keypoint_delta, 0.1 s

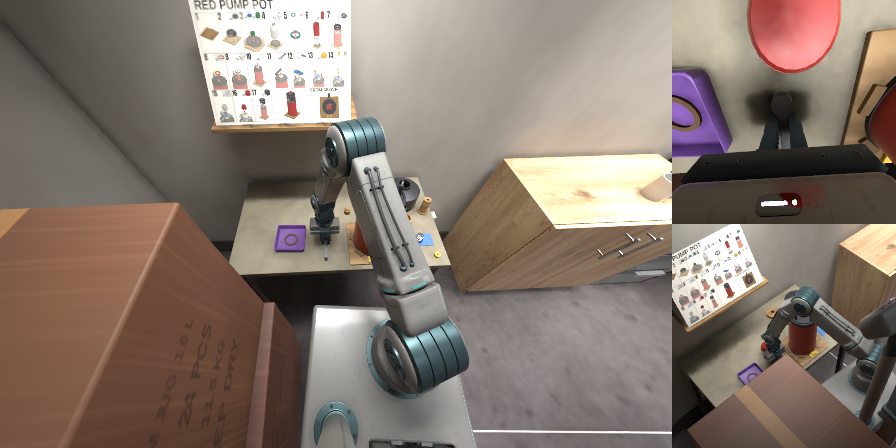R -43 796 484, 0 99 -11, 100 0 5, 13. Base. Head 2 54. Camera 1512, 0 81 58, 100 0 0

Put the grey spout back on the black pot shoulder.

R500488500504500500495500500 B500500500
